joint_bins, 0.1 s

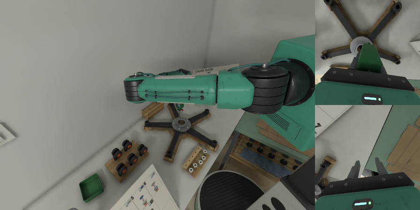R joints 73 47 -107 115 -115 69 101, 452 -208 167, 0 0 -100, -45 -89 0, 47. L joints 74 53 -98 109 73 -74 85, 514 263 214, 0 0 -100, 43 -90 0, 42. Torso joints 807. Base. Camera -168 610 852, 74 -19 -65, -30 -95 -5

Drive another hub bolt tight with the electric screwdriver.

128 128 128 129 128 128 128 109 129 128 129 129 129 126 130 74 128 128 128 128
